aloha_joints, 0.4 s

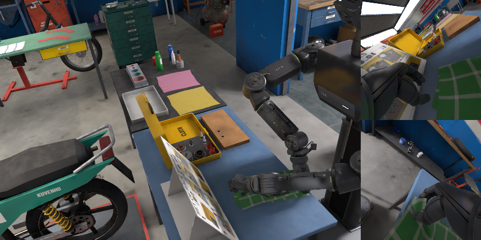R joints 81 4 -116 101 57 -40 36, 350 131 24, -3 -13 -99, 21 97 -13, 19, tips 13 24 104, 20 55 105, 6 56 105, -8 34 52, -18 34 47. L joints 72 33 -96 71 123 -27 -54, 607 63 63, 11 -24 -97, -43 87 -26, 27, tips 12 -19 105, 20 -59 106, 6 -59 106, -8 -34 55, -18 -33 50. Torso joints 740. Base. Camera 1006 775 993, -23 -79 -57, -93 35 -12
[1.257, 0.567, -1.677, 1.242, 2.146, -0.471, -0.939, 0.34, 0.012, -0.019, 0.105, 0.020, -0.059, 0.106, 0.006, -0.059, 0.106, -0.008, -0.034, 0.055, -0.018, -0.033, 0.050, 1.416, 0.070, -2.031, 1.762, 0.990, -0.699, 0.622, 0.24, 0.013, 0.024, 0.104, 0.020, 0.055, 0.105, 0.006, 0.056, 0.105, -0.008, 0.034, 0.052, -0.018, 0.034, 0.047, 0.740, 0.000, 0.000, 0.000]

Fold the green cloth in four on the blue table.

[1.257, 0.568, -1.677, 1.242, 2.146, -0.471, -0.939, 0.34, 0.012, -0.019, 0.105, 0.020, -0.059, 0.106, 0.006, -0.059, 0.106, -0.008, -0.034, 0.055, -0.017, -0.033, 0.050, 1.399, 0.056, -2.013, 1.762, 0.950, -0.702, 0.653, 0.38, 0.013, 0.018, 0.104, 0.020, 0.061, 0.105, 0.005, 0.061, 0.105, -0.008, 0.034, 0.055, -0.018, 0.033, 0.049, 0.740, 0.000, 0.000, 0.000]
